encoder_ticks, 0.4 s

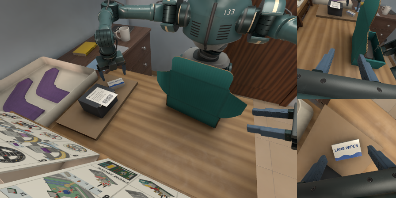R joints 104 62 -103 98 -87 100 -15, 438 -370 89, -14 -17 -98, -77 64 0, 97. L joints 93 42 -93 53 -26 91 90, 557 207 183, -17 -87 -46, -98 19 0, 55. Torso joints 361. Base. Camera 882 62 526, -60 -33 -73, -43 90 -5
3230,2750,870,3163,1059,3185,1877,97,3103,2528,994,2647,1757,3079,3074,55,361,0,0,2048

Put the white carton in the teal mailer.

3186,2752,858,3168,1031,3136,1878,94,3103,2529,994,2647,1757,3079,3074,55,361,0,0,2048
